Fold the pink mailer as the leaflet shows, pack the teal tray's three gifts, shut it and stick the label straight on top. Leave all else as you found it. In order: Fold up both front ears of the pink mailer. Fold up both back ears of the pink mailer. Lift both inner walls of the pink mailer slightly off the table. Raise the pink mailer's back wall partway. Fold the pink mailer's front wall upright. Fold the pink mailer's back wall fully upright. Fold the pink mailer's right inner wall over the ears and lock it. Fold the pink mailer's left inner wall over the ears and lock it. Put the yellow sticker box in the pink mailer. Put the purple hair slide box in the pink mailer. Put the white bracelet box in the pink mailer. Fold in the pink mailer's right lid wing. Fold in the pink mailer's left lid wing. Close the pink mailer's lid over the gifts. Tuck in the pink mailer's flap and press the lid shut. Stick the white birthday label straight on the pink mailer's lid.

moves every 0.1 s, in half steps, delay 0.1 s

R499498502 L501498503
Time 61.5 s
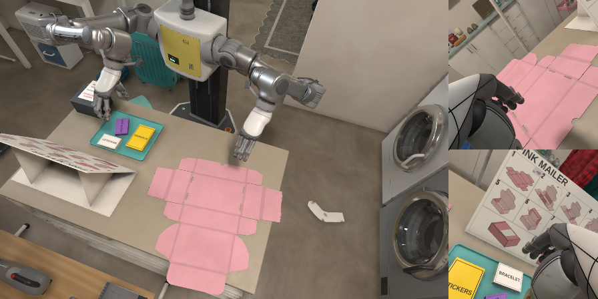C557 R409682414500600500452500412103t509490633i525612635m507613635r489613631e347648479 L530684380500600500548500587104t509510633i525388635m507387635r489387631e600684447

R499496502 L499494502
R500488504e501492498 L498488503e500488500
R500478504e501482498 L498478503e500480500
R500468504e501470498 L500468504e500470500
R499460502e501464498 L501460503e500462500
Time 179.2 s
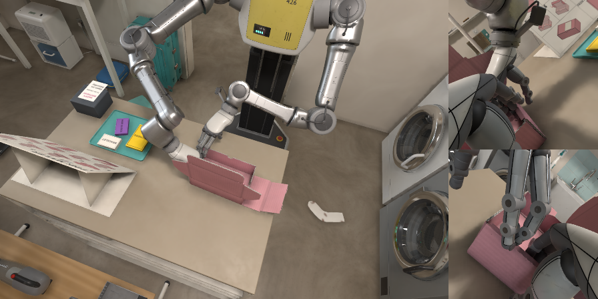C557 R483715367506599491595492469032t515526634i525574635m507575635r489575631e430643457 L497704392488598484560521577104t509510633i525388635m506386636r489387632e603686412

Le487540554
hold
hold
hold
L503484502
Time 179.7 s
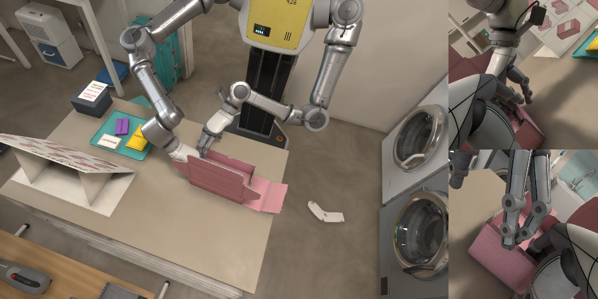C557 R483715367506599491595492469032t515526634i525574635m507575635r489575631e430643457 L497704392488598484560520577104t509510633i525388635m506387636r489387632e601691419

L507466504
L515454507
R505500503t500499500i500502500m500502500r500502500 L526450505e507486478
R522510514504508509500 L544454497e526484474
R538520522505514518500 L562462488e543490478
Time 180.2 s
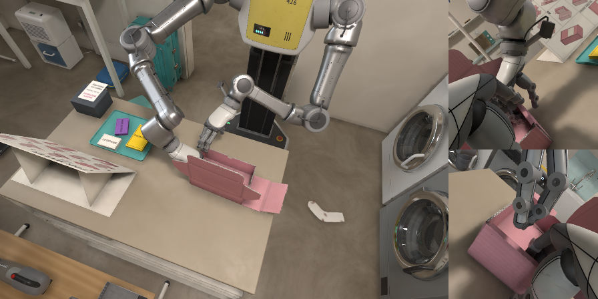C557 R484715367505599491595492469033t515526634i525575635m507576635r489576631e430643457 L500695392487598483560521577104t509510633i525388635m506387636r489387632e603688416

R533524519503510514500t500499500 L575472479e560494484
R515522510 L577482473500502500500t501495501i500501501m500502500r500501500e568494486
R502514504 L557490475497512501500t501492501i500505501m500505500r500505500e569490485
R500514504i500502501 L533498478494524501500t502489501i500508501m500508500r500508500
R498514503502500501500i501503502 L522500481494528501500t502489500i500509500m500510500r500510500
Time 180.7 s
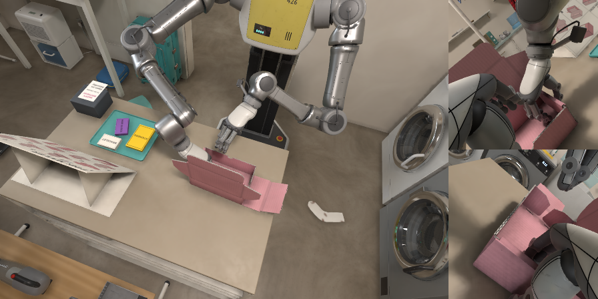C557 R489719370498600493593499463034t514525634i524574634m507577635r489577631e430643456 L517689387486597483564522573097t510504634i525392636m506391636r489390632e620686412

L519498481493530503500t502489500i500510500m500511500r500511500
Ri501504502 L519498481493530503500t502490500i500509499m500511500r500511500
L522500481493530503500t502490500i500510500m500511500r500511500
Ri501505502 L522500481493530503500t502489500i500510500m500511500r500510500
Ri501506502 L520498480493530503500t502489500i500510500m500511500r500511500
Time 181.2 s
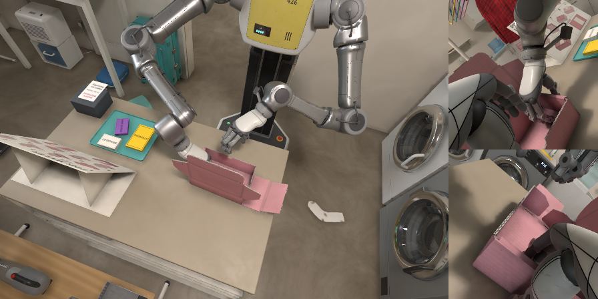C557 R489718370498600493593499463034t514525634i525574635m507577635r489577631e430643456 L522689382479596481581527552063t512487634i525408636m506408636r489408631e636680408

L519498481493530503500t501491501i500511500m500511500r500511500
Ri501507502 L520498480493530503500t501493501i500511500m500507500r500510500
L523500479493532503500t500498500i500505500m500505500r500505500
Ri501508502 L527500477494532506500m500501500r500503500
L533500474496530507500t500495498i500503499m500503499
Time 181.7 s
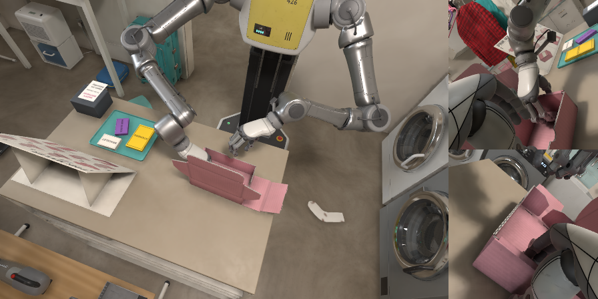C557 R489718370499600493593499463034t514525634i525574635m507577635r489577631e430643456 L527689376472594482592532525039t514476635i525422636m506421636r489421632e650668403

Ri501509501 L541500469498530506500t500499500i500502500m500502500
L549500465500530507500t500497500i500503500m500502500e560398472
Ri501510501 L551500461499530509500t500492498i500505499m500503499e554380468
Ri501510502 L550500463500528507500t500501500i501500500m500501500e536374466
L547500464501524506500i500498500e518390471
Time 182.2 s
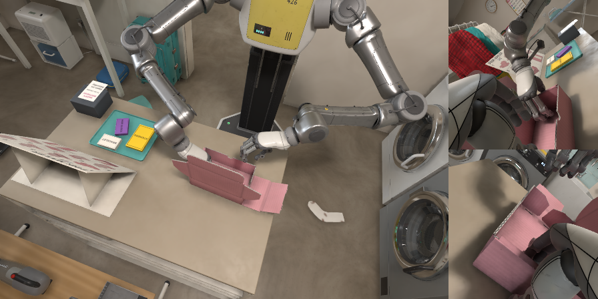C557 R489718370498600493593499463034t514525634i525575635m507577635r489577631e430643456 L538689368461592488592539498029t515470633i525426635m506424635r489422632e664642397

L545500463501522506500e510440488
Ri501510502 L547500464500526507500e504508505
Ri501511502 L549500465502530508500e497546512
L551500464502532508500e487550509
L554502461502530508500e480540501
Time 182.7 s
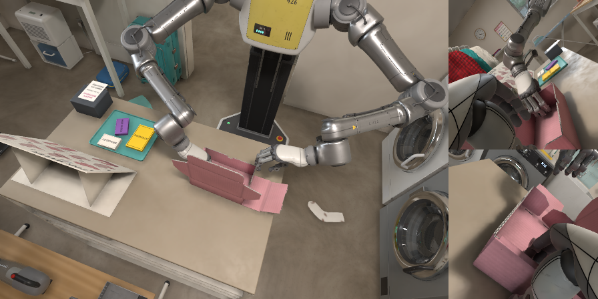C557 R488718370498600493593499463034t514525634i525575635m507577635r489577631e430643456 L550689358453588498586545478035t514475634i525423635m506424635r489422632e666641397

Ri501512502 L558510454501528510500e472536496
L560522451504524509500e463532491
L561534449504516509500
Ri501512502 L559542448505508508500
Ri501513502 L558548450505504508500
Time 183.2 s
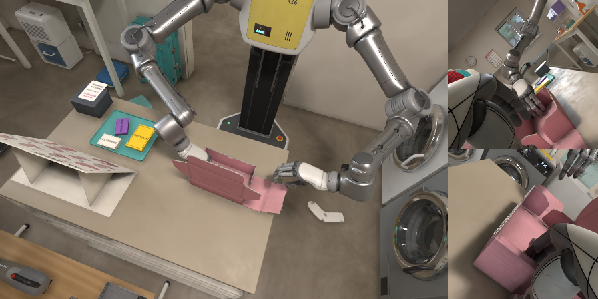C557 R488718370498600493593499463034t514525634i525575635m507577635r489577631e430643456 L564693347446584508576553462035t514475634i525423635m506424635r489422632e661648397

L546542461504502505500
L525524480
hold
Ri502514502
hold
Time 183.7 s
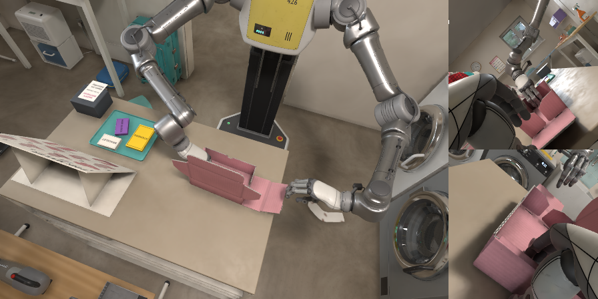C557 R488718370498600493593499463035t514525634i525575635m507577635r489577631e430643456 L573700338442581511573557463035t514475634i525423635m506424635r489423632e654652395

hold
Ri501514502
L498502503
Ri501515502
L497500501
hold
